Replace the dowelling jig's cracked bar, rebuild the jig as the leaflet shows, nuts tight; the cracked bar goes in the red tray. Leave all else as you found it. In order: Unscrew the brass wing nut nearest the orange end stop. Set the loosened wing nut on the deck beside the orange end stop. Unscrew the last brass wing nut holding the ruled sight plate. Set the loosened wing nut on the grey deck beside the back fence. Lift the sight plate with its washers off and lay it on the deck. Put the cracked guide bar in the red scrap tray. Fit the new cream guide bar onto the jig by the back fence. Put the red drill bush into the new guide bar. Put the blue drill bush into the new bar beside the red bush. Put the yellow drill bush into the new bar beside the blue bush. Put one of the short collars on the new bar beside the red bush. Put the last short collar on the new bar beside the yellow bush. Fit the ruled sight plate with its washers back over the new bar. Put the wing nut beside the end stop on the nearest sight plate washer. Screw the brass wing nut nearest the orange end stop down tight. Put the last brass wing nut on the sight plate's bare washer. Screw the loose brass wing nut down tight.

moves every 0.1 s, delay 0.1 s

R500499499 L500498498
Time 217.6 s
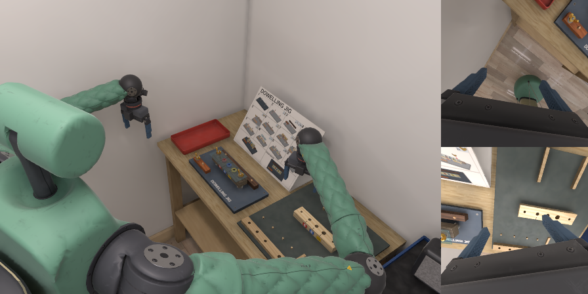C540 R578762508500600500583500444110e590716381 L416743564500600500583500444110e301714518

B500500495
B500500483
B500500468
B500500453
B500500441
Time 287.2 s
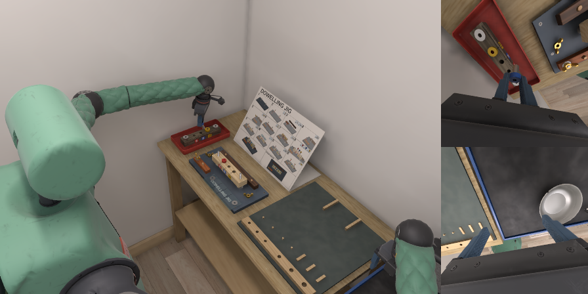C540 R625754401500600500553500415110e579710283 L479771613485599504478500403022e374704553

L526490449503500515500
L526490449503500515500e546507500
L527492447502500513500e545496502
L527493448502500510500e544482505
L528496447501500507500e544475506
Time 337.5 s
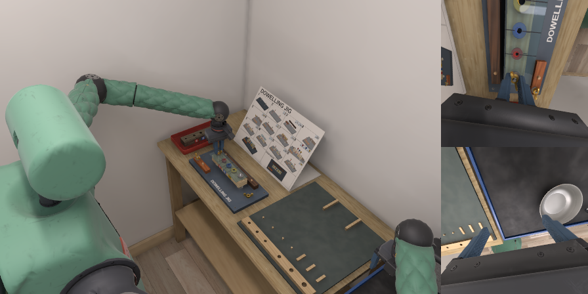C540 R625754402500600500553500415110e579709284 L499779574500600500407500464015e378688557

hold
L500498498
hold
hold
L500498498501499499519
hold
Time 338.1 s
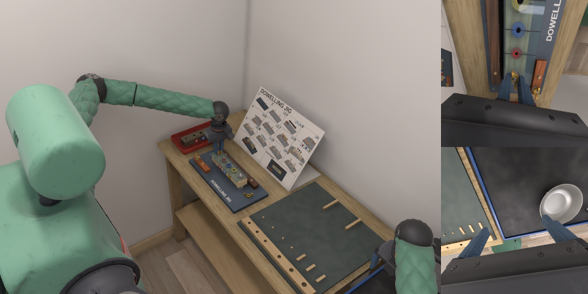C540 R625754402500600500553500415110e579709284 L499779574500600500408499460015e378688557

hold
hold
hold
hold
hold
L501485497500499500500
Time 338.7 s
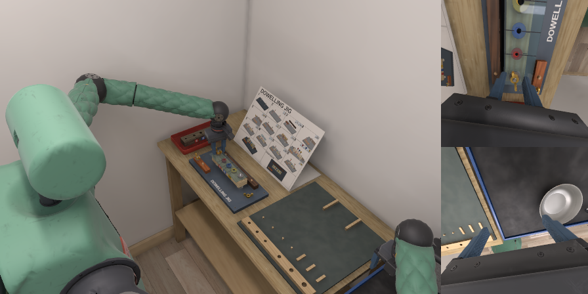C540 R625754402500600500553500415110e579709283 L500779574500600500409501459034e378688557

L504473492500496500500
L512472479500487500500
L520480465500479500500
L528489455500472500500
L531496451500469500500
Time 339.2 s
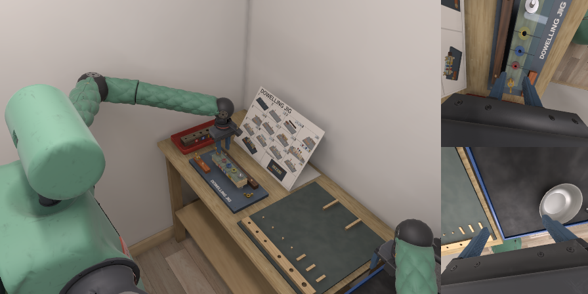C540 R625754401500600500553500415110e579709283 L506768563501600500420501440034e380687558

L533500448500467500500e542514499
L532500448500466500500e542513498
L531499448500466500500e543513497
L530501450499468500500
L528508454499471500500
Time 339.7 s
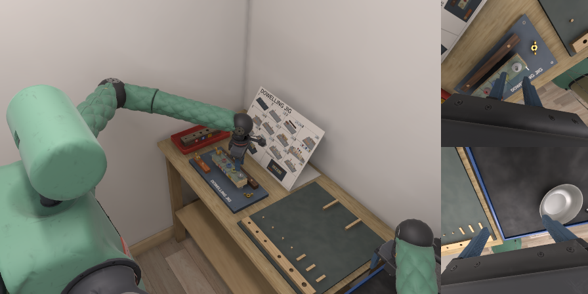C540 R625754402500600500553500415110e579710283 L525769534500600500474500403034e401694557

L523517461500475500500
L514529476500484500500
L505534491500493499500
L500534498
L499526500e510511495
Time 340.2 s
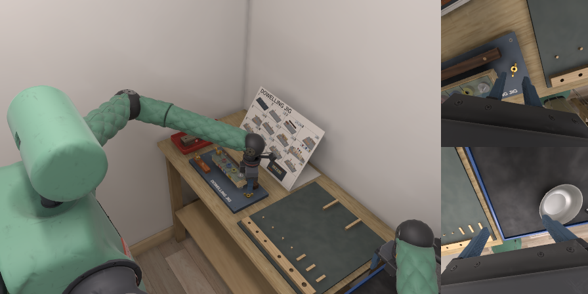C540 R625754401500600500553500415110e579709283 L532782523500600500499500400034e410702554

L499513500
hold
L499499499
hold
L499500500500500500496
L498508500
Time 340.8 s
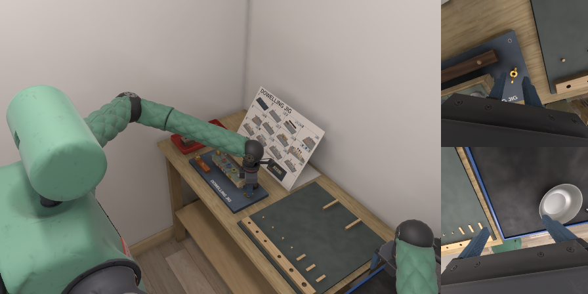C540 R625754401500600500553500415110e579709283 L532788523500600500499500400034e411705553

L498516500
L498517500
L498513500
L499507500
L499502500
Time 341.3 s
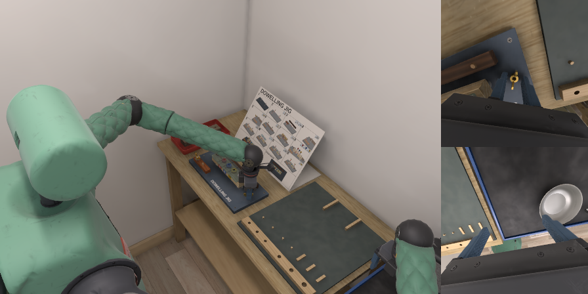C540 R625754401500600500553500415110e579709283 L531796523500600500499500400030e411708552

hold
L499499500500500500478
hold
hold
hold
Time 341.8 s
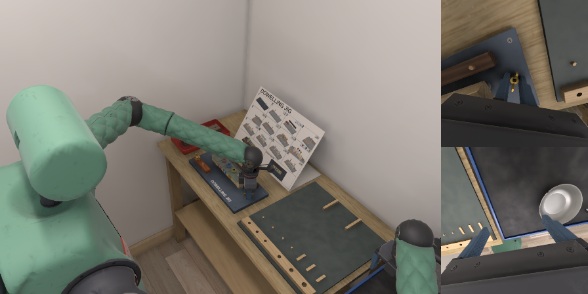C540 R625754401500600500553500415110e579709283 L531796524500600500499500400016e411708551

hold
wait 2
L499485499
L499471499
L499461500
L498458500e504485504
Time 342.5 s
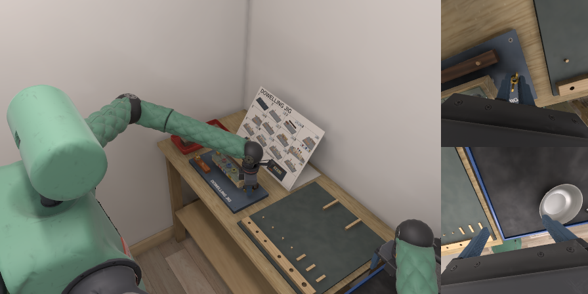C540 R625754401500600500553500415110e579709283 L531786524500600501499501400016e410705553

L496459504e502485504
L493463511e498486504
L485475525e487487505
L479487536
L481502530
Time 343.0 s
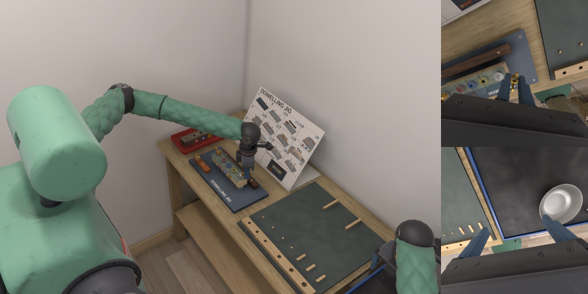C540 R625754401500600500553500415110e579709283 L527771531500600500499500400016e405697556

L488512518
L495511507
hold
hold
hold
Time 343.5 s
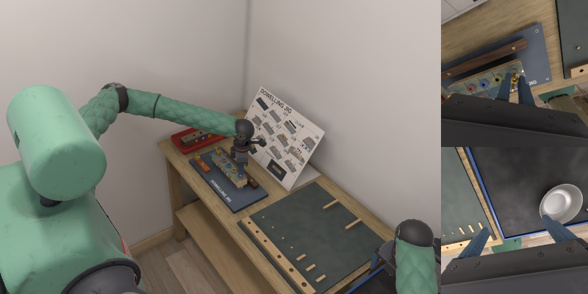C540 R625754402500600500553500415110e579709283 L523775538500600500499500400016e399697556

hold
L499499499
L500501499
L500503499
L500503499
L500503499
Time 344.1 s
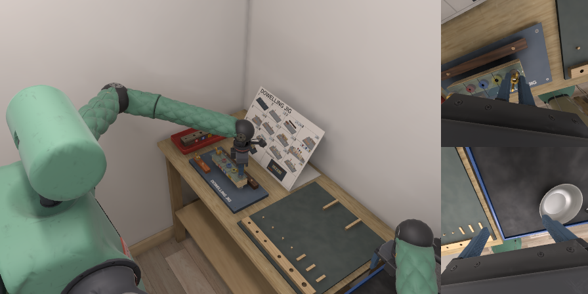C540 R625754401500600500553500415110e579709283 L523776538500600500499500400016e399697556

L499502499
L499501499
L499499499500500500524
hold
L499498499
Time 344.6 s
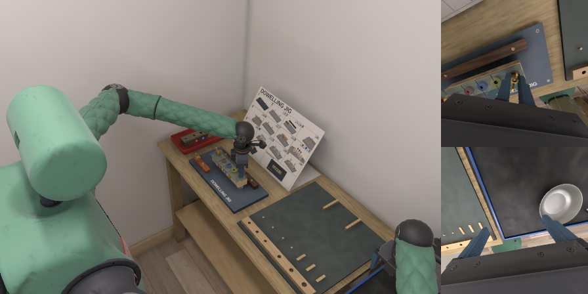C540 R625754401500600500553500415110e579709283 L523778538500600500499500400030e399698556

hold
hold
hold
L499494499
L501490498
L511491491
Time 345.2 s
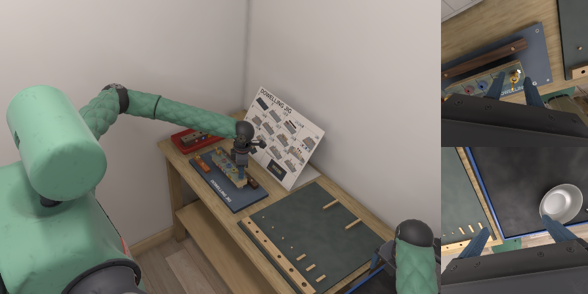C540 R625754401500600500553500415110e579709283 L523776538500600500499500400040e399697556

L519496482
L513498476
L498499475e511503498
L481499481e494498501
L470498491
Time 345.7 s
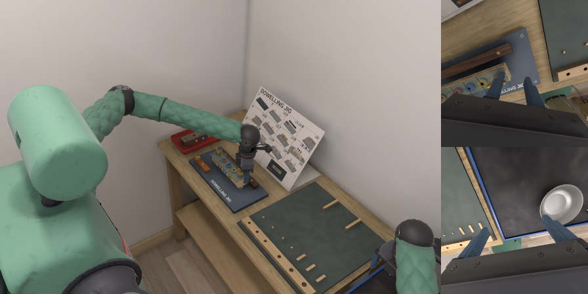C540 R625754402500600500553500415110e579709284 L527775528500600500499500400040e404699555

L470498506
L479499517
L496500524
L513500522
L525500511
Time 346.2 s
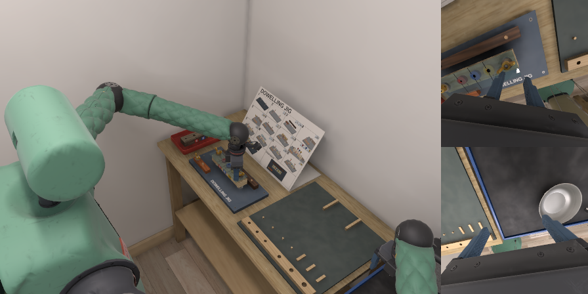C540 R625754401500600500553500415110e579709283 L520775535500600500499500400039e396697556

L530499498
L522498484
L508497475
L489497476
L475498483e490498501
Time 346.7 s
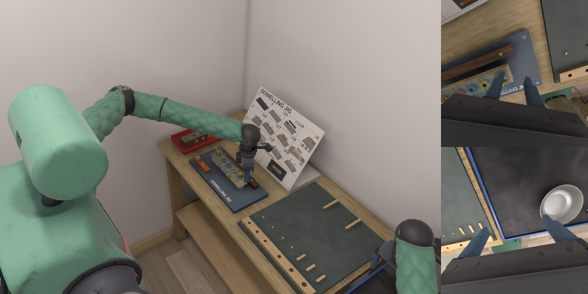C540 R625754402500600500553500415110e579709284 L528775530500600500499500400040e405699555

L470499498
L473499511
L487500521
L503500524
L520500517
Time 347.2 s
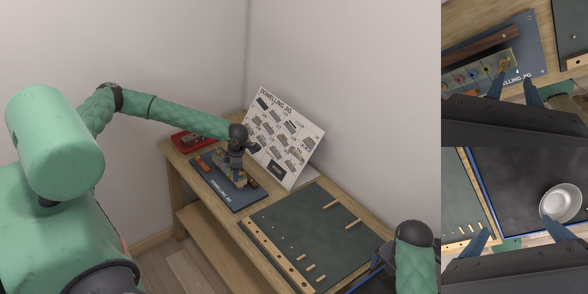C540 R625754401500600500553500415110e579709283 L518775534500600500499500400039e395696556

L529499506
L528498491
L518498479
L499498475e511504498
L483497478e497501500
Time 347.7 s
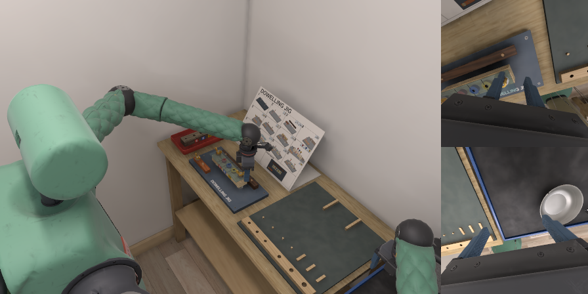C540 R625754402500600500553500415110e579709284 L528776530500600500499500400040e404699555

L472497490e484498502
L469499503e480497502
L478500517
L494500524
L512500521
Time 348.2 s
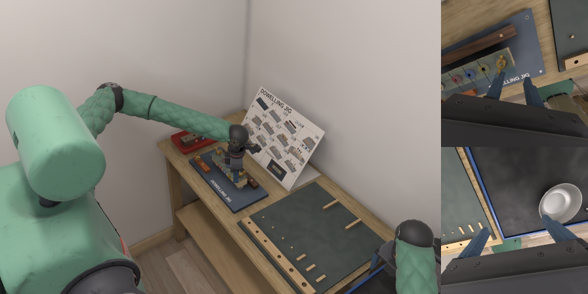C540 R625754401500600500553500415110e579709283 L517775531501600500499500400039e395697556

L525499514
L529499499
L524498486
L509498476
L492497475
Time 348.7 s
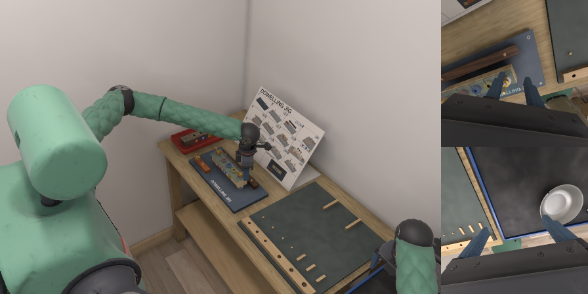C540 R625754402500600500553500415110e579709284 L528776533500600500499500400040e404699555

L477497483e491498501
L469498495
L473499510
L484500521
L502500524
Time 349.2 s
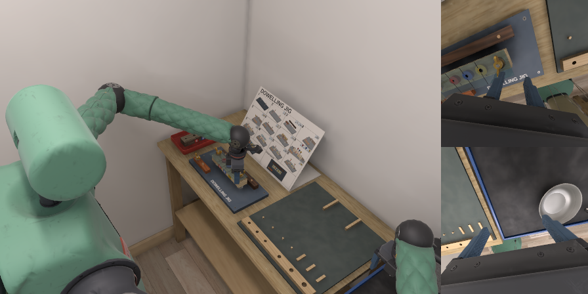C540 R625754401500600500553500415110e578709283 L517776531501600500499500400039e395697556

L518500519
L527499506
L527498496
L509498499
L488498508
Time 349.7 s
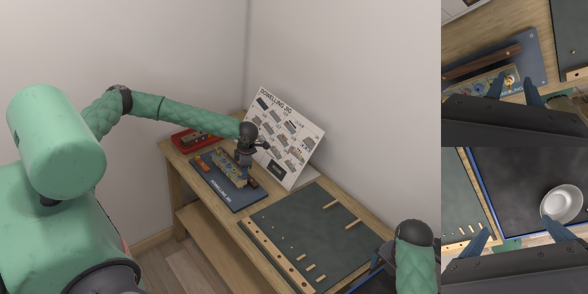C540 R625754402500600500553500415110e579709284 L527776535500600500499500400040e403698555

L483497508
L491498503
hold
hold
hold
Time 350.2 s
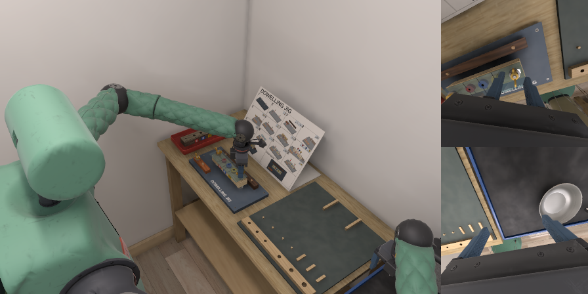C540 R625754401500600500553500415110e578709283 L523776538500600500499500400040e399698556

hold
L499502499500500500496e510502499
L499505499e509502499
L499504499
L499501499
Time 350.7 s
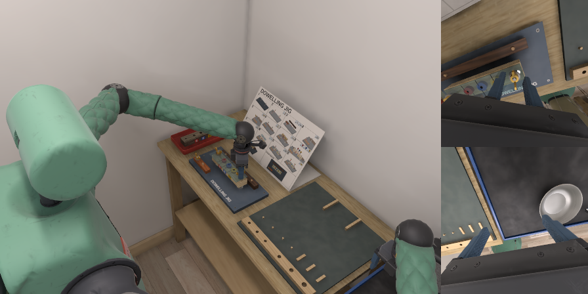C540 R625754401500600500553500415110e579709283 L523778538500600500499500400036e399697556

hold
L500499500500500500464
hold
hold
hold
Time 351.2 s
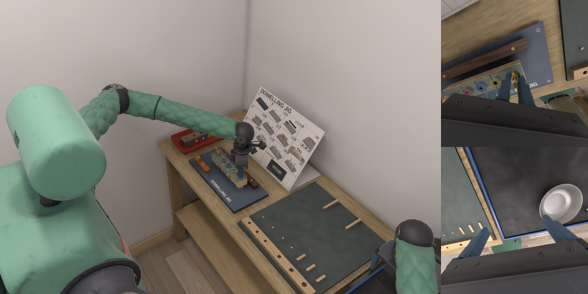C540 R625754401500600500553500415110e579709283 L523779538500600500499500400015e399698556

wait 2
L499498499500517500500
L499498499500534500500
L499498499500542500500
L499498499500543500500e509495501
L499498499500541500500
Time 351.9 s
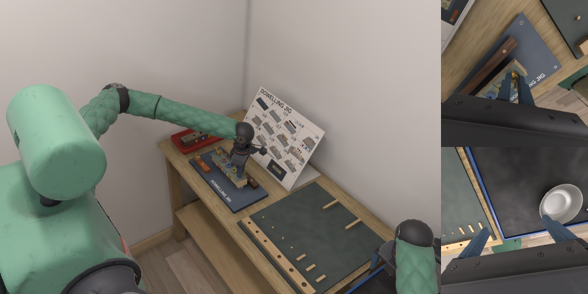C540 R625754401500600500553500415110e579709283 L523779538500600500453500412015e399697556

L499498499501541500500
L499498499501542500500
L499498499500542500500
L499498499500532500500
L499498499500500500500
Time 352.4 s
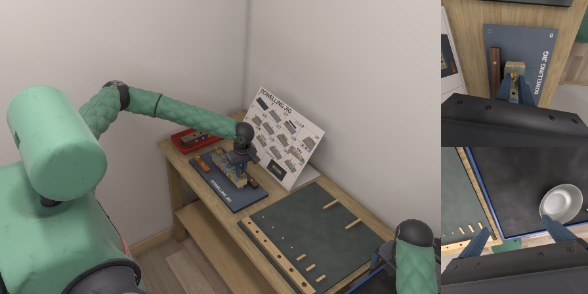C540 R625754402500600500553500415110e579709283 L523779538500600500406500465015e400695557

hold
hold
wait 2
L499498499500499500519
hold
L499498499500500500500
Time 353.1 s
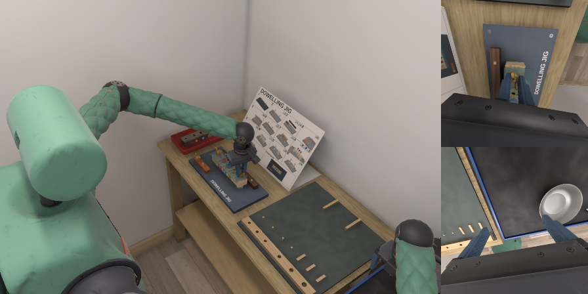C540 R625754401500600500553500415110e579709283 L523779538500600500409500460015e400695556

hold
hold
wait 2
L499484500
L496468500500498500518
L484459501500491500500e488484504
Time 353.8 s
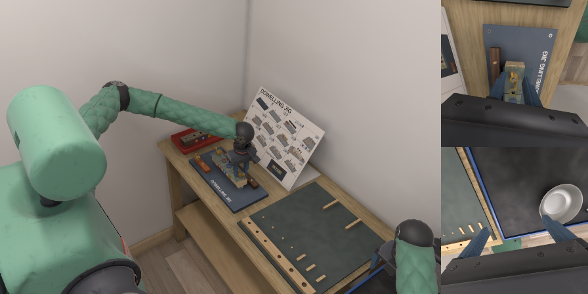C540 R625754402500600500553500415110e579709283 L523774538500600500409500459034e399693557

L469458502500482500540
L458460504500475500540
L451464506499470500540
L450468506499470500528
L453472505500472500515
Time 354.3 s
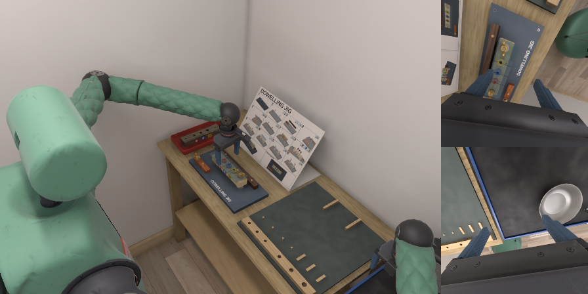C540 R625754401500600500553500415110e579710283 L506756540500600500428500431095e381685558

L465479503500478500500
L478486502500486501500
L490492500500494501500
hold
L500499499
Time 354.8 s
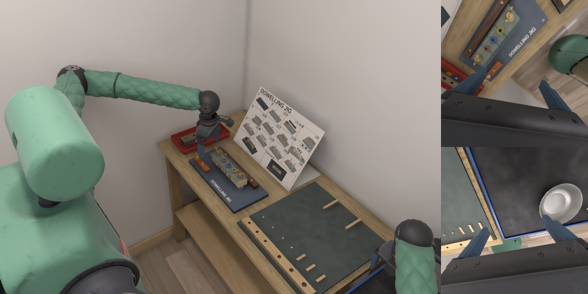C540 R625754401500600500553500415110e579710284 L490746542500600500456500410110e364679556

hold
hold
hold
hold
hold
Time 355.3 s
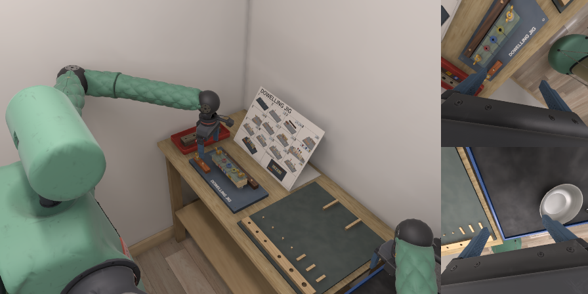C540 R625754402500600500553500415110e579710284 L490746542500600500455500410110e364679556

hold
hold
hold
hold
hold
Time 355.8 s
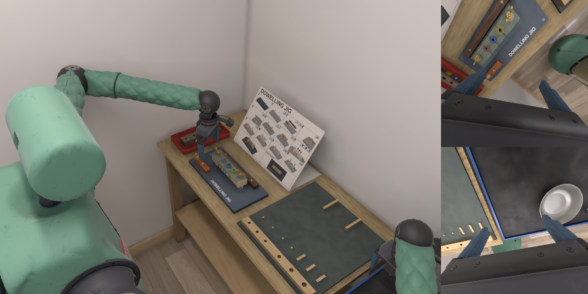C540 R625754402500600500553500415110e579710284 L490747542500600500455500410110e364679556

hold
hold
hold
hold
hold
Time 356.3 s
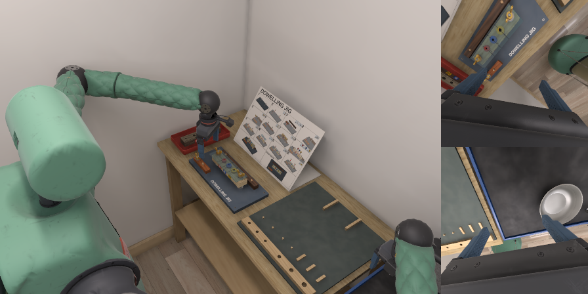C540 R625754402500600500553500415110e579710284 L490747542500600500455500411110e364679556

done
